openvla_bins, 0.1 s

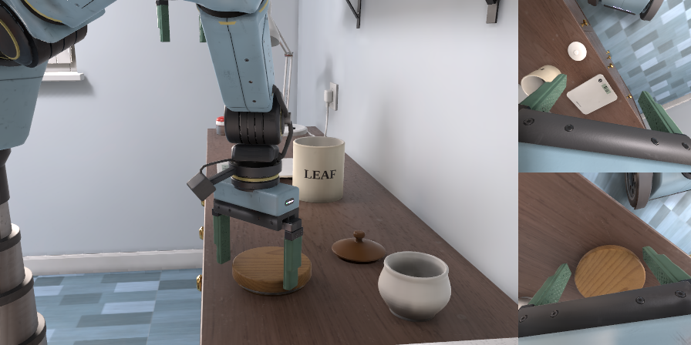R -5 130 689, 0 96 27, -77 -17 61, 110. L -154 -281 1022, 0 96 27, -77 -17 61, 110. Camera 1147, 0 -96 -27

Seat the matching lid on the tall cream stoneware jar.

130 130 130 128 128 128 255 128 128 128 128 128 128 255
